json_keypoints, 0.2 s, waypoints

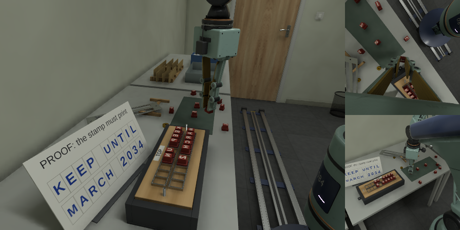R 530 -79 131, -1 -3 -100, -70 72 -2, 18. Base. Camera 512 624 413, 18 -88 -43, -98 -21 3
{"arm": {"points": [530.4, -75.3, 251.2, 542.8, -92.7, 131.6, 516.3, -65.4, 130.9]}, "base": [0.0, 0.0, 0.000]}

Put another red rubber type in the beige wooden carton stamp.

{"arm": {"points": [547.3, -16.1, 259.5, 558.4, -24.7, 139.5, 535.2, -7.7, 139.6]}, "base": [0.0, 0.1, 0.000]}
